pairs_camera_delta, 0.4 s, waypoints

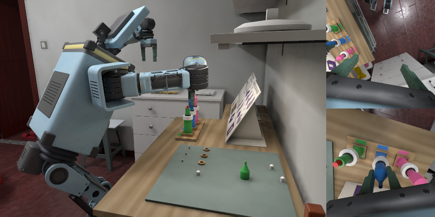R 158 -34 1393, 3 97 24, -18 -23 96, 31. L -86 -302 1532, 3 97 24, -60 -17 78, 110. Base. Camera 476, -3 -97 -24

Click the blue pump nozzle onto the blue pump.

R: position x=-1 y=+0 z=-1 rotation rx=-0.4 ry=+0.0 rz=+0.0 grip=-30 | L: position x=+0 y=+0 z=+0 | base forward=+0 left=+0 turn_left=+0.0
